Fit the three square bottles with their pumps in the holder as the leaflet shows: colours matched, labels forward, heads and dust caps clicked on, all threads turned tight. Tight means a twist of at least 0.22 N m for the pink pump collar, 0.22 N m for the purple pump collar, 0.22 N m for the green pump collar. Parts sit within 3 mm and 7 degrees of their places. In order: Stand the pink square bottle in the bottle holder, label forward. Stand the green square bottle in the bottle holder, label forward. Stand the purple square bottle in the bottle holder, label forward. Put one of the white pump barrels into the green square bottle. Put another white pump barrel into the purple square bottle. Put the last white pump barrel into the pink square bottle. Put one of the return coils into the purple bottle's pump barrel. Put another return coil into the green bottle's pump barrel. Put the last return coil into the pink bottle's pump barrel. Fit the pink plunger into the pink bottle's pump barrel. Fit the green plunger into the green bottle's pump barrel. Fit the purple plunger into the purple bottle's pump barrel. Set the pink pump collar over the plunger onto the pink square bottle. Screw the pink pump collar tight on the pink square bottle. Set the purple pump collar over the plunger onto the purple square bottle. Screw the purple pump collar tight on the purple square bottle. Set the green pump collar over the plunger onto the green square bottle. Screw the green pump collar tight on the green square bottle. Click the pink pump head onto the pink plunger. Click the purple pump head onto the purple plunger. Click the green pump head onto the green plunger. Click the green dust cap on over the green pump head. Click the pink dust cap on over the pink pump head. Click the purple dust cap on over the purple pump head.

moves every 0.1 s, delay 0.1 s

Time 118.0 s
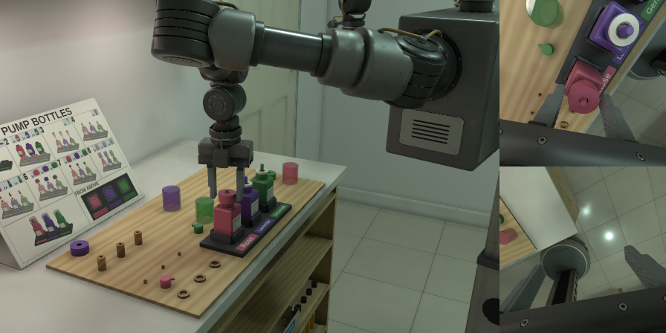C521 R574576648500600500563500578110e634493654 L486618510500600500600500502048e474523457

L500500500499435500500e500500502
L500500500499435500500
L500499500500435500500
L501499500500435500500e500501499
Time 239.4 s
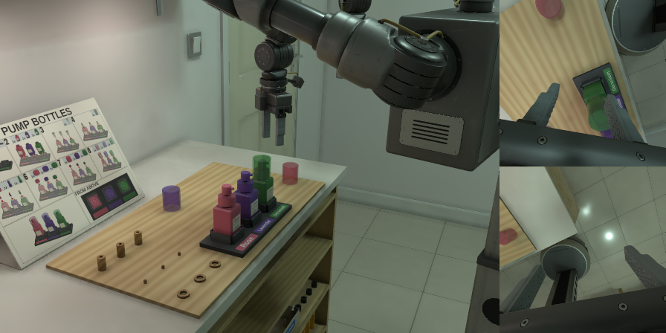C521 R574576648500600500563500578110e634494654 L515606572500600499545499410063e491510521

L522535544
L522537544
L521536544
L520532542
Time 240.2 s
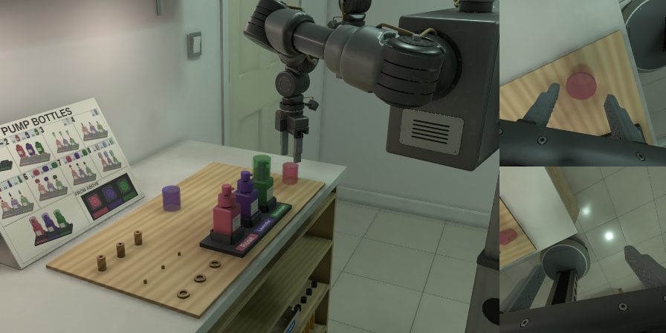C521 R575576648500600500563500578110e634494654 L528627600500600499545499410063e511530547

hold
hold
L500500500
hold
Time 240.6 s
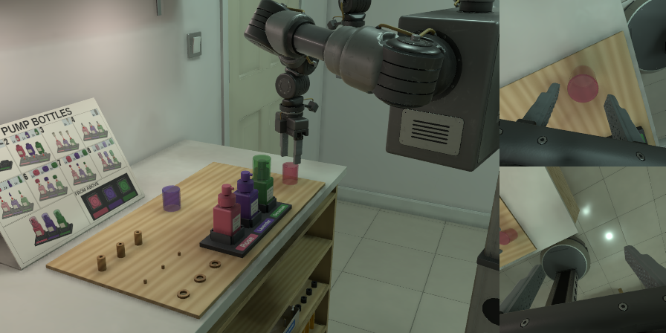C521 R574576648500600500563500578110e634494654 L527628600500600500545500410063e511530547

L500502500
L500506500
L500511500
L500513500
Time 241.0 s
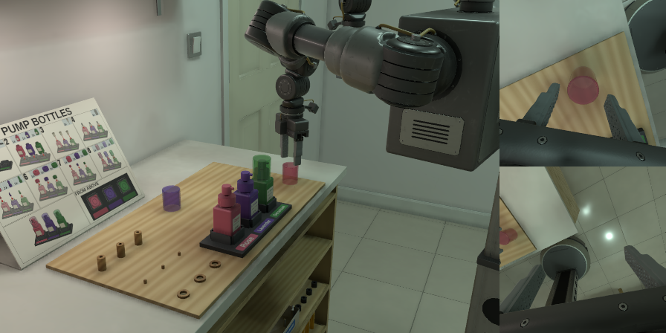C521 R574576648500600500563500578110e634494654 L528630600500600500544500410063e511532548

L500517500
L500521500
L500522500
L500519500
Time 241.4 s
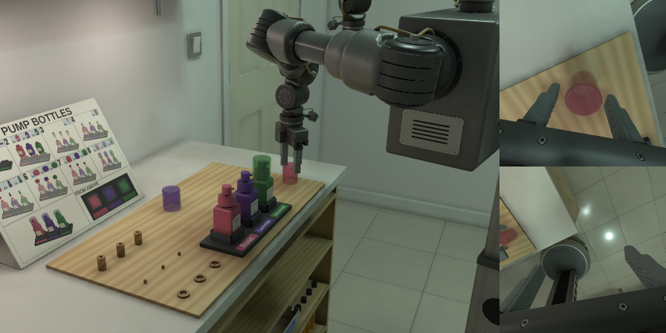C521 R574576648500600500563500578110e634494654 L528638600500600500545500410063e512537549

L500514499
L501509500
L500505500
hold
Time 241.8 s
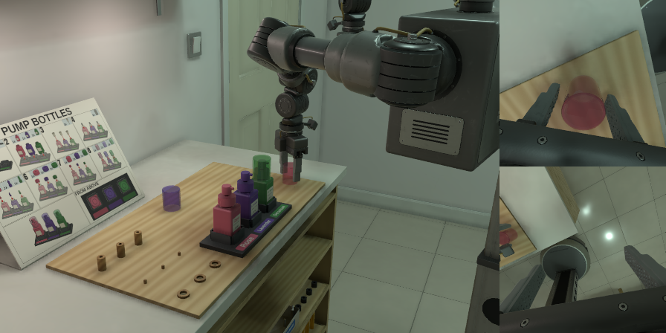C521 R574576648500600500563500578110e634494654 L528642600500600500544500410063e512540549

hold
hold
L500500500500500500471
hold
hold
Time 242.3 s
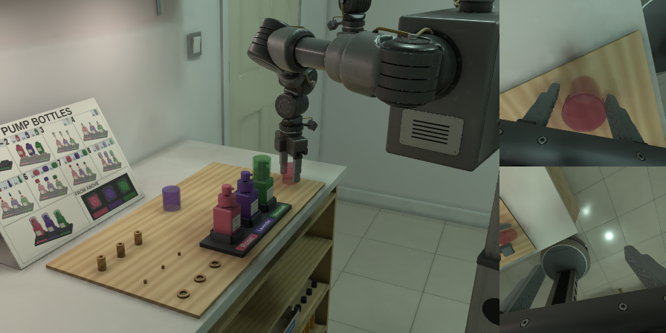C521 R574576648500600500563500578110e634494654 L527642600500600500544500410054e512541549

hold
hold
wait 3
L500494499
L500487499
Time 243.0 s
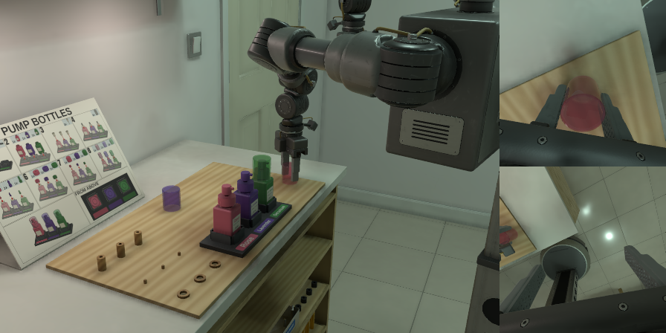C521 R574576648500600500563500578110e634494654 L528642600500600500544500410045e512540549

L500475499
L500464499
L497452493
L493444486e486454483
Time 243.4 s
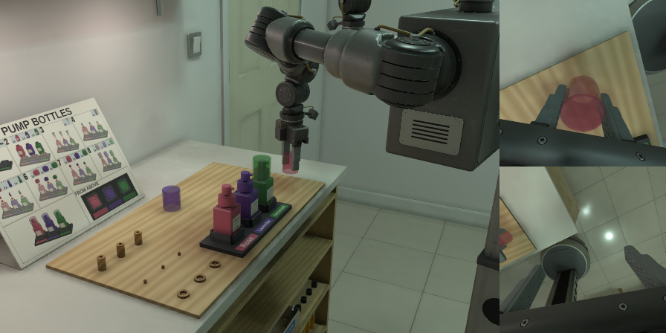C521 R574576648500600500563500578110e634494654 L527629599500600500544500410045e510531547

L487440475
L482442465
L476451453
L472463446
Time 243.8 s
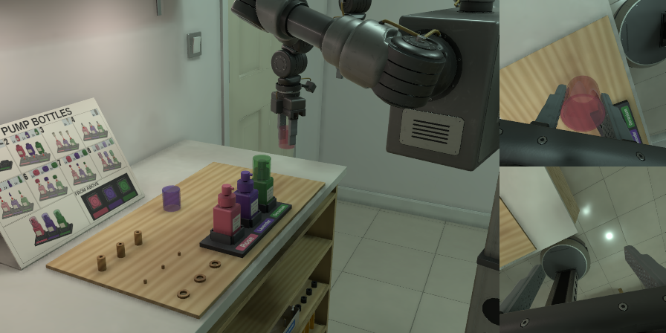C521 R574576648500600500563500578110e634494654 L522607587500600501544501410045e500513534

L469478441
L468488440
L469496440
L469499439
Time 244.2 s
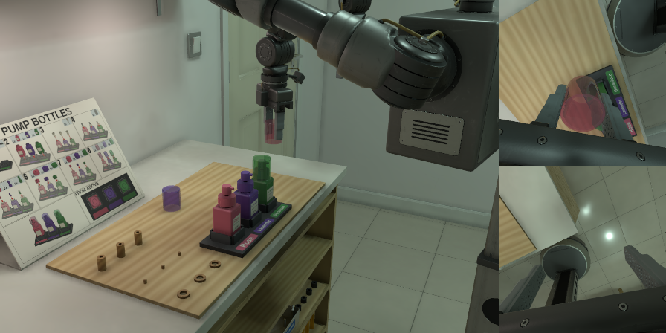C521 R574576648500600500563500578110e634494654 L511601564500600501544501410045e487507512

L470501440e474497441
L469501439e478498439
L470502440e481500438
L470503440e484504436
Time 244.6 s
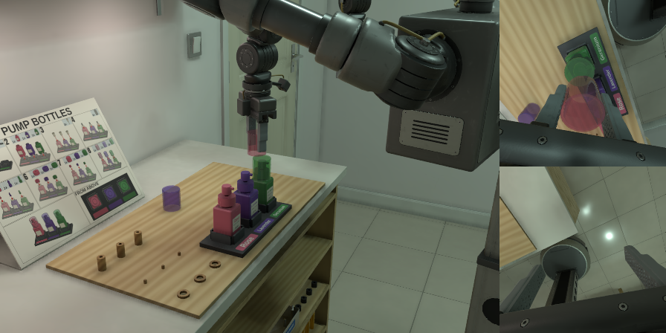C521 R574576648500600500563500578110e634494654 L500601540500600500544500410045e479506488

L471505442
L471505444
L475505452
L480505461
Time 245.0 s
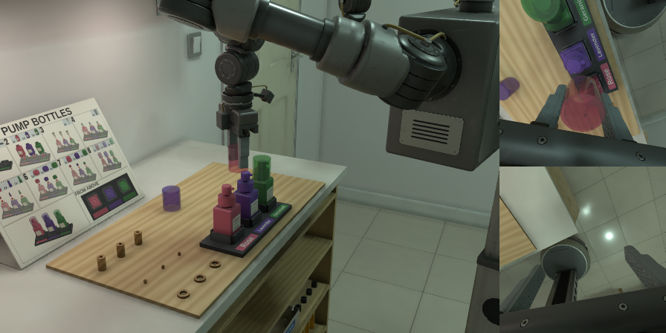C521 R574576648500600500563500578110e634494654 L490603519501600500544500410045e476510464

L486504473
L492503484
L496501493
hold
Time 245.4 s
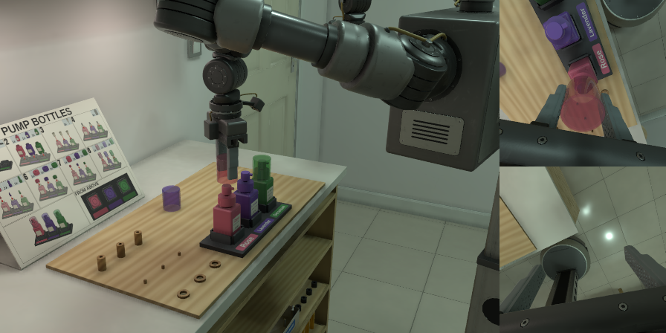C521 R574576648500600500563500578110e634494654 L486604510500600500544500410045e477513455

hold
hold
L501504499
L501508499
L501512499e499503504
